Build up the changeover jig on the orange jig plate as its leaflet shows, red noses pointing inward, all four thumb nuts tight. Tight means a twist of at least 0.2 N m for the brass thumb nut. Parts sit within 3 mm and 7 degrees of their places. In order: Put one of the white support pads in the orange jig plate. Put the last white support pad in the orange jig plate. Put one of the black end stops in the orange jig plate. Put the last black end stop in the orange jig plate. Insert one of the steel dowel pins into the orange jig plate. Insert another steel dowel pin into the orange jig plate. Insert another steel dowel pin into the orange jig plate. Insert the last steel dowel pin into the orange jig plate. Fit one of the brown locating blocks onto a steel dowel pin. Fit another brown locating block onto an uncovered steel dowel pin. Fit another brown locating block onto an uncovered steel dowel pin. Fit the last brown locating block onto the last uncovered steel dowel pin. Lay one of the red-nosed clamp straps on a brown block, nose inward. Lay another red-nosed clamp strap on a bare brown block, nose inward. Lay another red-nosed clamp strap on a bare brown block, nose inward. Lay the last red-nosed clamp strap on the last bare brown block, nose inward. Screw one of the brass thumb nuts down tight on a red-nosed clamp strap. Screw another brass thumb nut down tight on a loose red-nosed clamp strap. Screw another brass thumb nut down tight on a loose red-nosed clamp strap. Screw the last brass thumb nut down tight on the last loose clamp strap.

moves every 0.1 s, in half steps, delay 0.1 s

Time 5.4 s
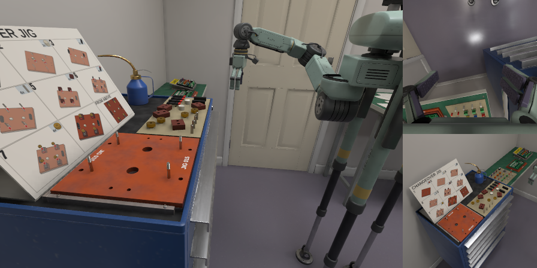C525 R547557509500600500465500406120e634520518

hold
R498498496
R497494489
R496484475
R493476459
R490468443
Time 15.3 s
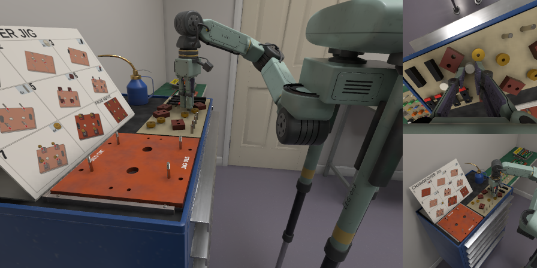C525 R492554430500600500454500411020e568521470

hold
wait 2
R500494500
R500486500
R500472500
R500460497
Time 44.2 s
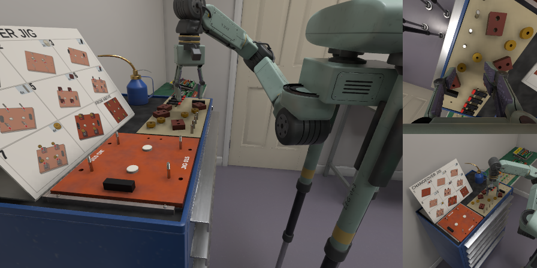C525 R494544422500600499404500474059e562519469

R526512603501538499500
R519520581503536500500
R513520554501530501500
R506514529501520501500
R502508513501512499500
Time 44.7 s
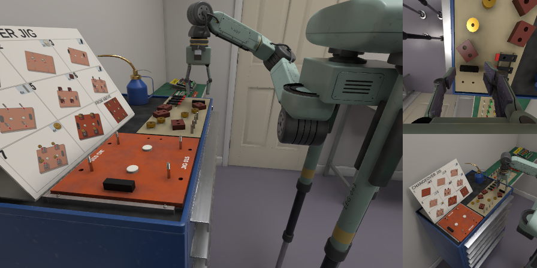C525 R500547447500600499400500508059e581521470

R500504503501504499500
hold
hold
hold
R500514500
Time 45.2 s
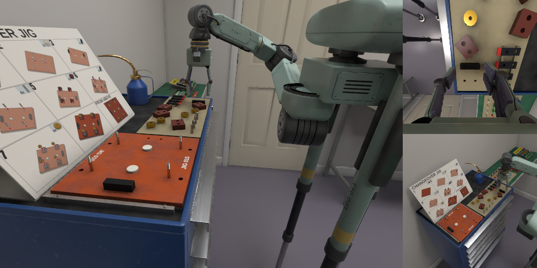C525 R500548447500600500401500511059e581521470

R500526500
R500530500
R500526500
R500520500
R500516500
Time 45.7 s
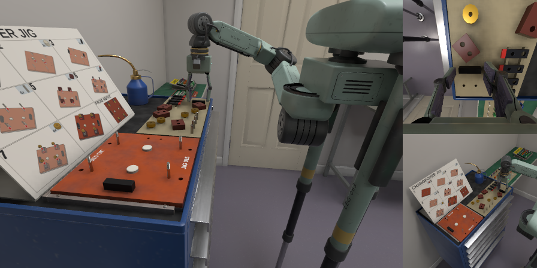C525 R500555447500600500401500511059e581525471

R500510500
hold
R500502500
R500502500500500500480
hold
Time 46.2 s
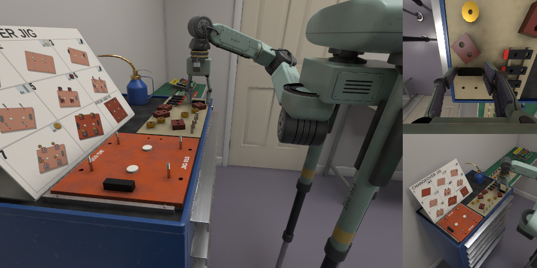C525 R500556447500600500401500511059e582525472

hold
hold
hold
hold
hold
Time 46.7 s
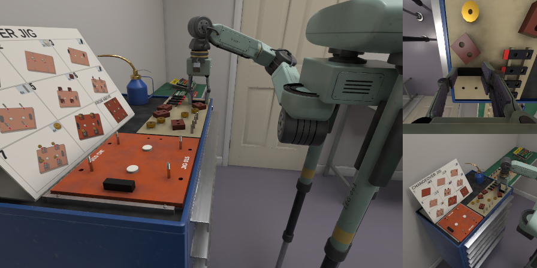C525 R500556447500600500401500511049e582525472

hold
hold
hold
R500492500
R500482500
R500466500
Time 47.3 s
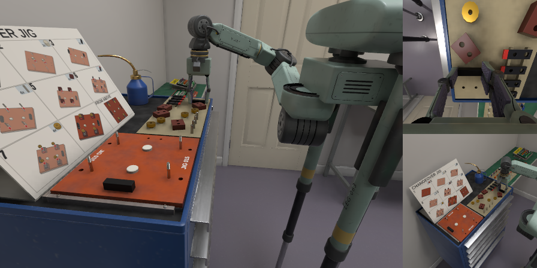C525 R500555447500600500401500511049e582525471

R499456499
R495450490
R493450478e477478493
R486460458e461486495
R479476436e452488494
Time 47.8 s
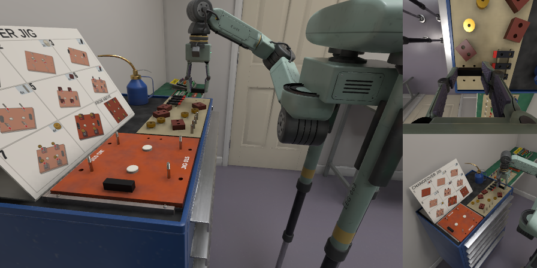C525 R499543444500600500401500511049e578520470

R471490415e436490494
R466496397e426488490
R464500387e418484483
R464500387
R464500387
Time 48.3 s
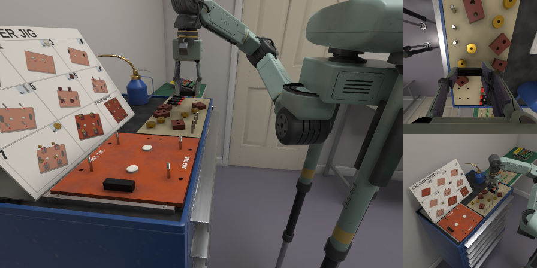C525 R491541419501600501401501511049e561516467

R461500387
R462500386e413484457
R462504389e407496454
R462520389e400514453
R464536393e404518452
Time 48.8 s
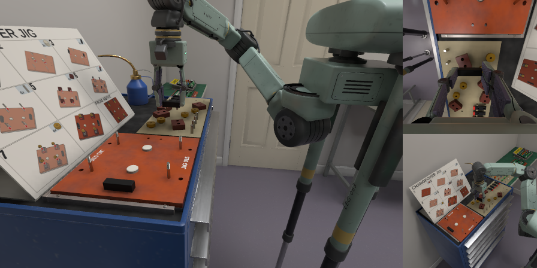C525 R479542386501600501401501511049e532510453

R469540408
R475534426
R483524453e464510474
R490516472e474518487
R494510489e480522498
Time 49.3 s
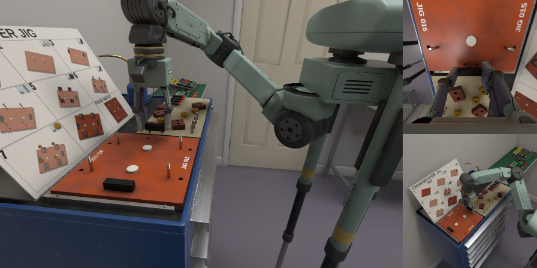C525 R474550369500600500401500511049e519512444

Re486520501
R500502500
hold
hold
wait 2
R499506501
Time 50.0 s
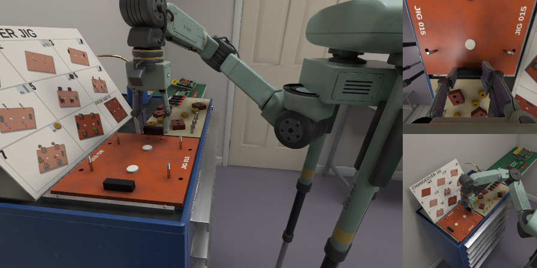C525 R473551368500600500401500511049e516515444

R499510501
R500512500
R500510500
R500508500
R500510500
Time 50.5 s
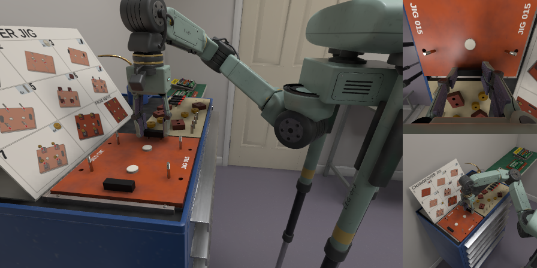C525 R473553368500600500401500511049e516516444

R500510500
R500508500
hold
hold
R500502500500500500510
R500502500500500500509
